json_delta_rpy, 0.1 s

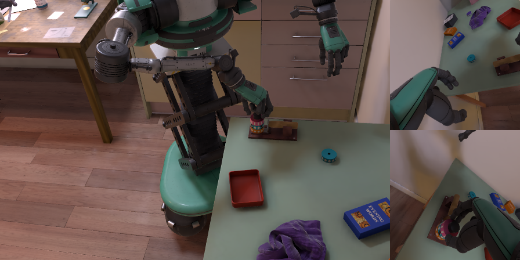R 407 42 85, 1 0 -100, 65 76 0, 33, tips 16 23 124, 23 71 125, 6 71 125, -10 40 66, -21 39 59. L 426 300 180, 1 1 -100, -97 23 0, 54, tips 15 -12 124, 24 -81 126, 6 -81 125, -10 -41 66, -21 -39 60. Base. Camera 1336 -498 993, -70 24 -67, 41 91 -10

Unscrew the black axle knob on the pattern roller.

{"right": {"position": {"x": 0.3, "y": 0.6, "z": -0.4}, "rotation": {"roll": 0.2, "pitch": 0.3, "yaw": -10.1}}}
